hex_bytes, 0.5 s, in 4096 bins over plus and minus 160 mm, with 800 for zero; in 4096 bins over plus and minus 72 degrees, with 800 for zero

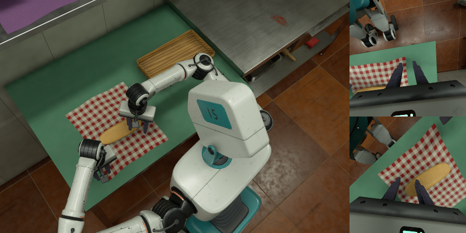R -67 1165 536, -2 100 -3, -98 -2 18, 51. L -192 1165 340, 0 100 0, -79 0 -61, 35. Base. Camera 1235, 7 89 45, 100 -7 0

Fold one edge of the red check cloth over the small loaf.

7B742F89081A7DF42BB9E7CB70089E800800800B9A800800800
